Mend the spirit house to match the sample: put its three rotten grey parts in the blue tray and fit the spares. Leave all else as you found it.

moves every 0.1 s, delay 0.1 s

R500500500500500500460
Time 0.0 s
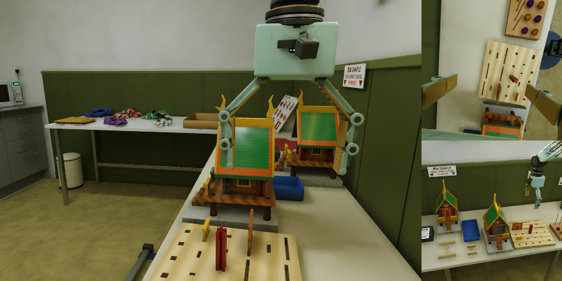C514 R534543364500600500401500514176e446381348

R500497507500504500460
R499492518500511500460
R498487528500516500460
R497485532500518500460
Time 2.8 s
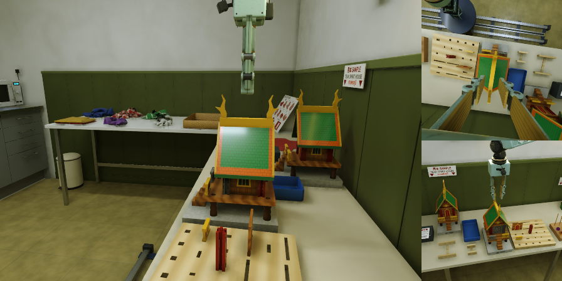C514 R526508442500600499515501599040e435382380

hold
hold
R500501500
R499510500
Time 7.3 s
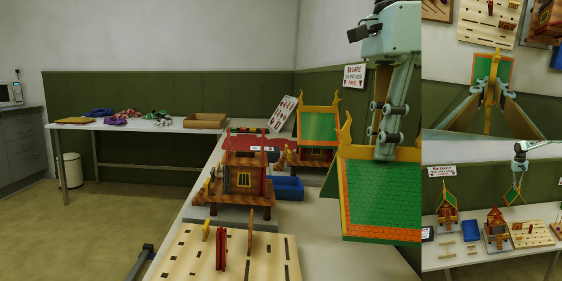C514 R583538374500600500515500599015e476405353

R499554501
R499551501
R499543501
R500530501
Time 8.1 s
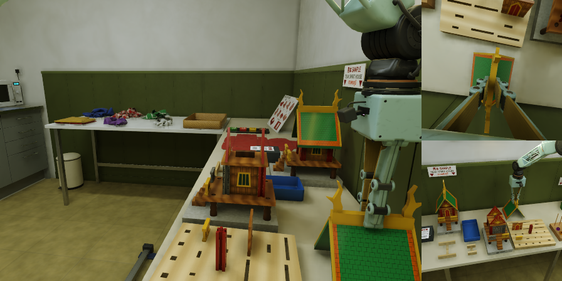C514 R582570374500600500515500599015e487417356

hold
hold
hold
hold
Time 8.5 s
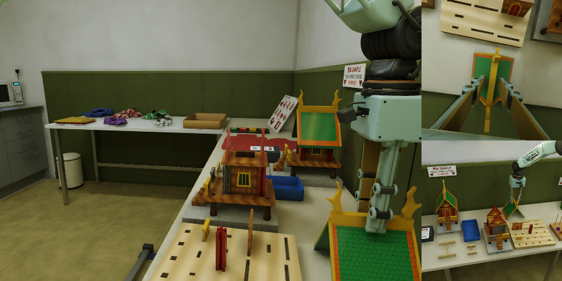C514 R582570374500600500515500599039e487417356

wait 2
R500486500
R500470501
R498455503
R494452507
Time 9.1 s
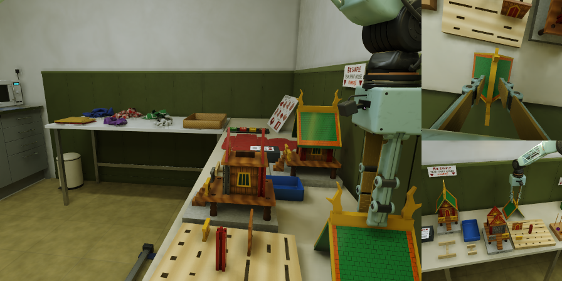C514 R582562374501600500515500599039e483412355

R488453515
R481456524
R476465532
R471472535
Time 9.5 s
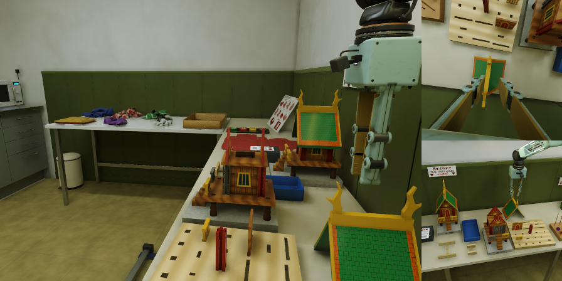C514 R576543381501600500515499599039e472402358

R468479539
R468484541
R467488542
R467490542
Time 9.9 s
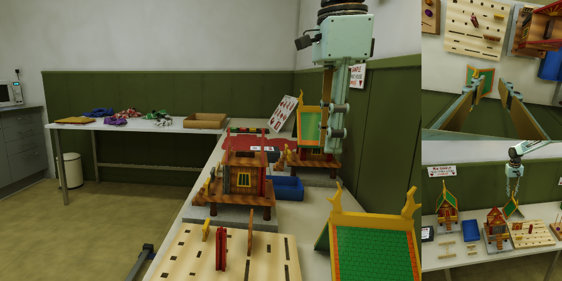C514 R563534397501600500515500599039e461394366

R466491542
R466492542
R466493542
R466493542
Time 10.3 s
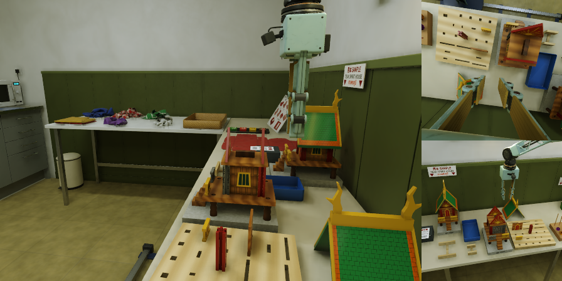C514 R549530415502600499515500599039e451390373

R466494542
R467494542
R468497540
R471501536
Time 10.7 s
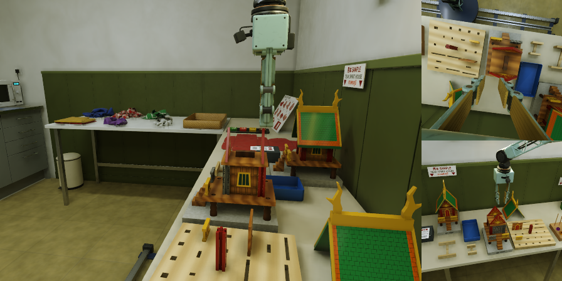C514 R536528430501600499515501599039e445387379

R480505525
R489506514
R496506506
R498504503
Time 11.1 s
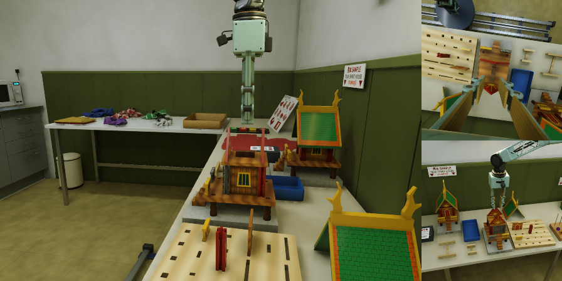C514 R526530441501600499515501599039e440387384

hold
hold
hold
R500511500
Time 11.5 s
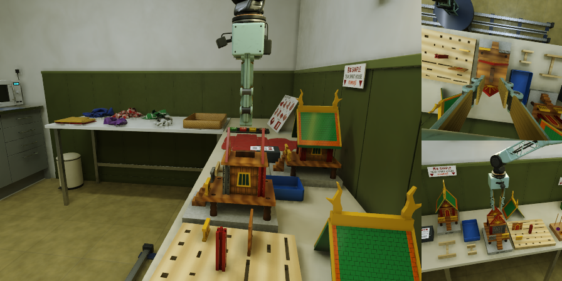C514 R526530442500600500515500599039e441387384

R500523500501501501500
R500534500
R500536500
R500535500
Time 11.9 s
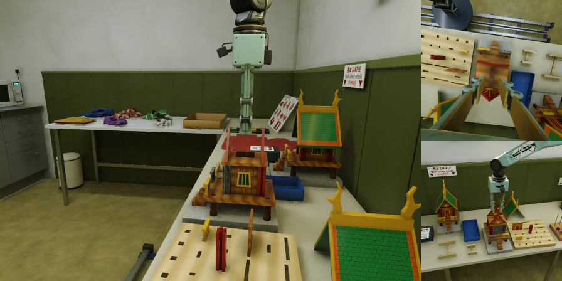C514 R526540442499600501516500599039e446391387

R500533500
R500523500
R500515500500500499460
R500507499
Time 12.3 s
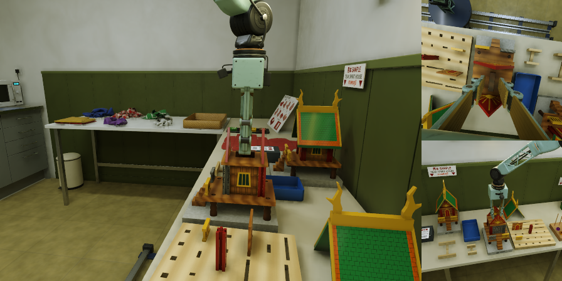C514 R526552442499600501516500599039e450395390

R500503500
R500500500
hold
hold
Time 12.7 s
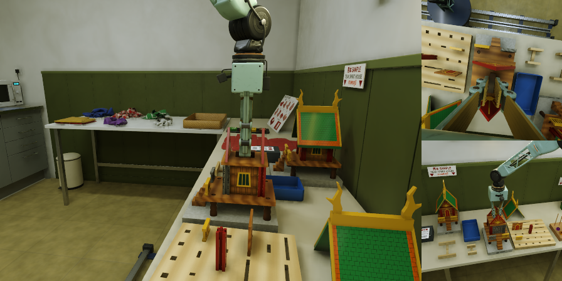C514 R526554442500600501516500599015e450395390

hold
hold
R500490500
R500481501
R498479505
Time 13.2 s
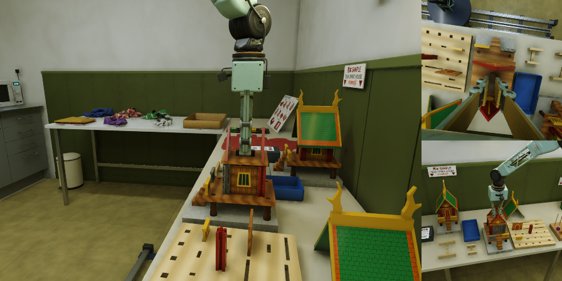C514 R526550442500600501516499599015e448394389

R496485511
R493491523
R489493534
R486497544
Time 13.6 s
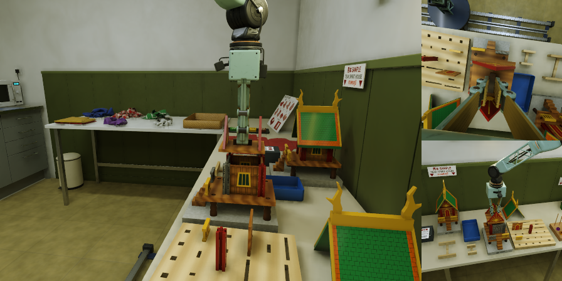C514 R523545451500600500516500599015e445393393

R484500549
R484502552
R484504552
R483510550
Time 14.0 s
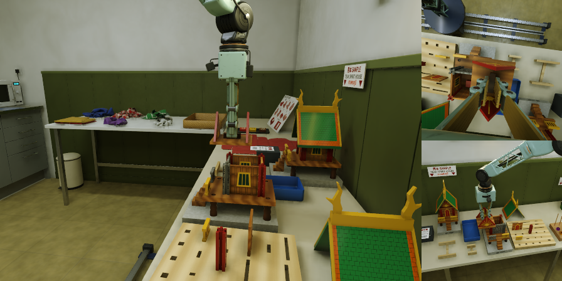C514 R517545469500600499516501599015e443397402

R484517548
R487528544
R489537537
R491544528
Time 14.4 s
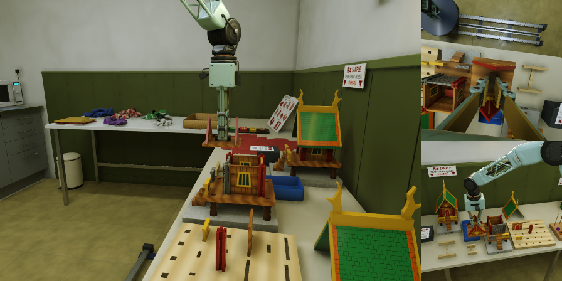C514 R511554488500600499516501599015e442405415

R494548520
R496552513
R498553507
R499550502
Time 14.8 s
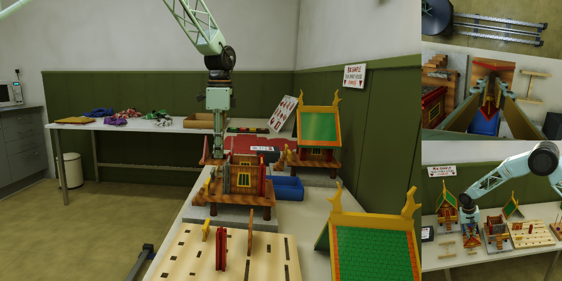C514 R508575496499600499516501599015e446416426

R500543500
R501529499
R501516499
R500506499
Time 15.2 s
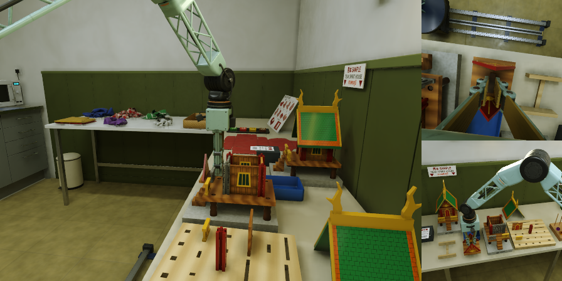C514 R508591497499600500516500599015e450425431

R500504499500500500525
R500502499
hold
R500500500
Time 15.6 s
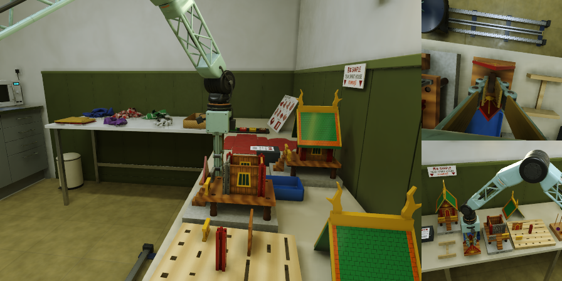C514 R508592496500600500516500599032e451426432

hold
hold
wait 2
R500487500
R500474500500499500500
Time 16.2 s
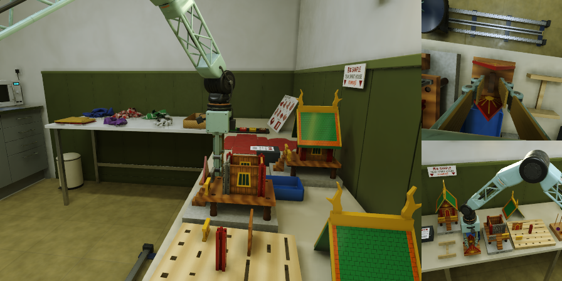C514 R508592496500600500516500599040e451426432

R500466499501493500500
R501469498500487500500
R501471494500483501500
R501470492500481501500
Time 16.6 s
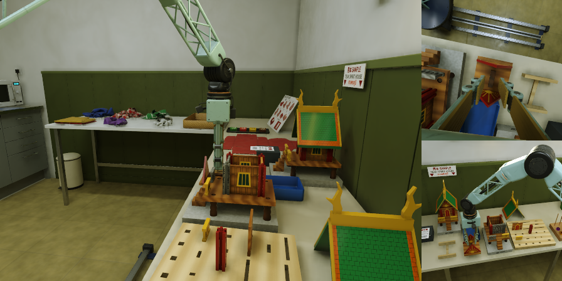C514 R508579496500600501503499600040e447418426

R501472488499481500500
R501473487499482500500
R501475484499482500500
R502477480499481501500
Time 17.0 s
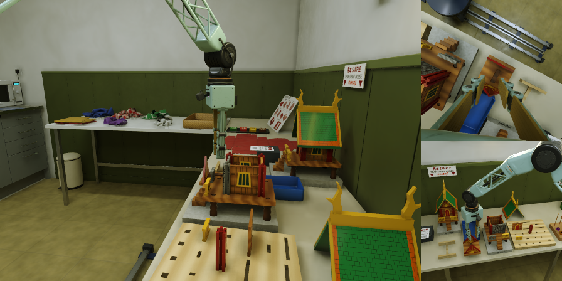C514 R508567491500600501476499597040e444410420

R502479478499481501500
R503481477499482500500
R503483474499482500500
R502485474499482500500
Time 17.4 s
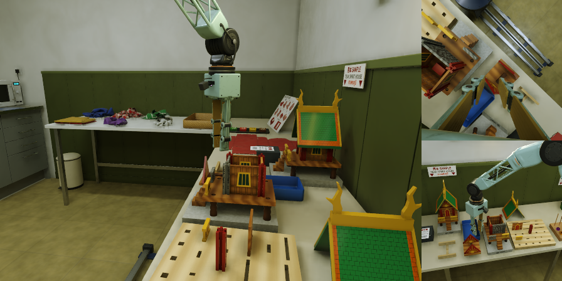C514 R509558481500600501450499587040e443403412

R503486473499482501500
R503487472499481501500
R503489471499481501500
R503490471499482500500
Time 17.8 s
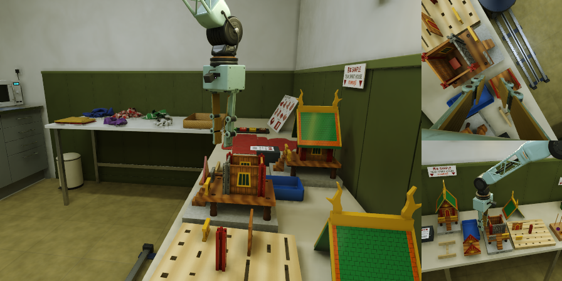C514 R511553470499600501428499570040e442397404

R503491471499482500500
R503492471499482500500
R503493471499482500500
R503494470499482500500
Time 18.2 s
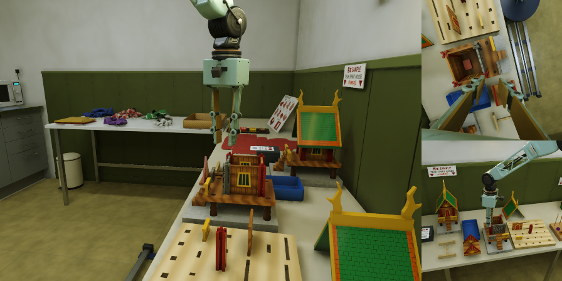C514 R512549459499600501414499551040e441393398

R503498471499481500500
R503502471498482500500
R502508480498486500500
R501511489499490500500
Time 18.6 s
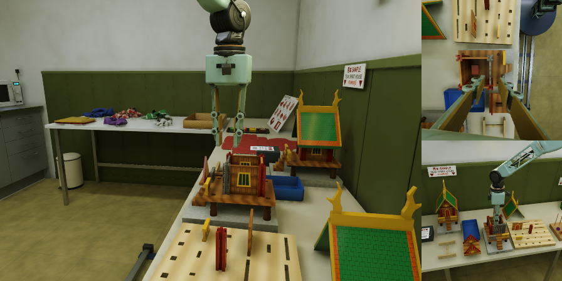C514 R514549446499600500403499523040e441390390

R500509496499494500500
R500505498499497500500
hold
hold
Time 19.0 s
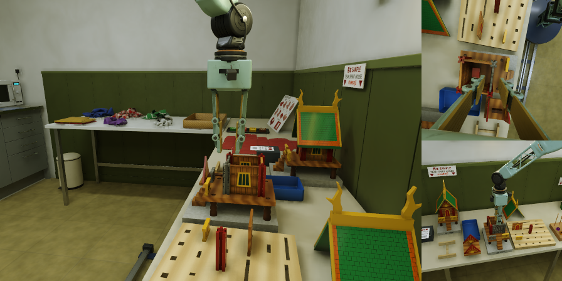C514 R514552444499600500401499515040e442390391

hold
R499514500500499500500
R499527500
R500530501
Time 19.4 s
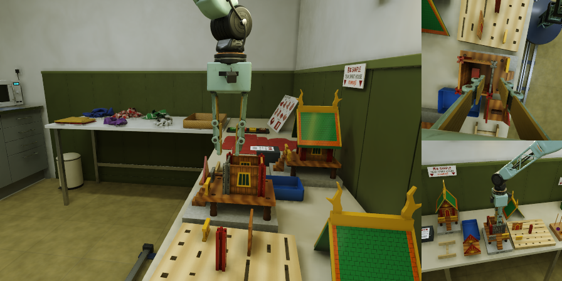C514 R514555444499600500401499515040e443391391

R500520500500500499460
R500510500
R500505500
hold
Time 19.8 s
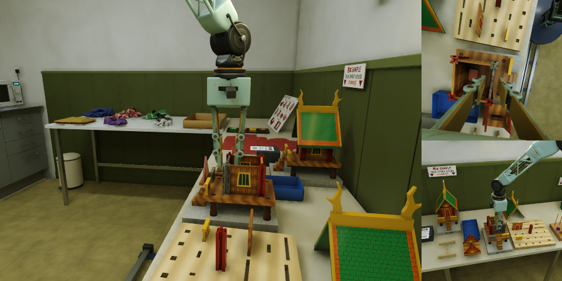C514 R514563444500600499401500515023e447395394

hold
hold
hold
hold
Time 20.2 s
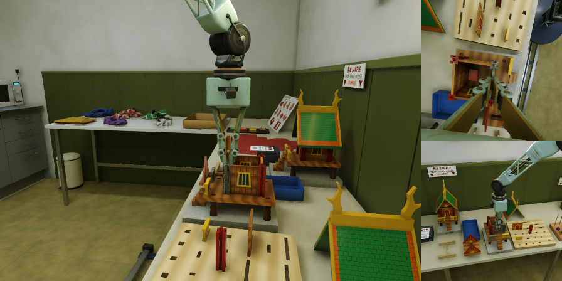C514 R514563444500600500401500515004e447395394

hold
R500487500
R500473500
R500463500
R500464500500500501500
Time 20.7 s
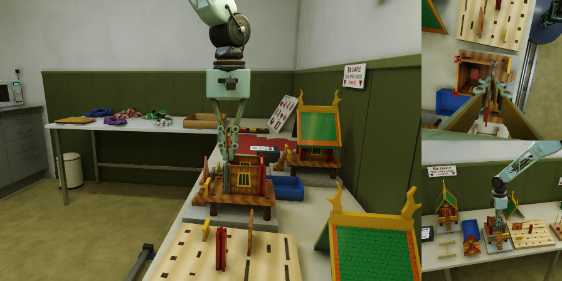C514 R513556444501600500401501515004e444392392

R500464500
R500463500
R501463501500500501500
R502464503500500503500
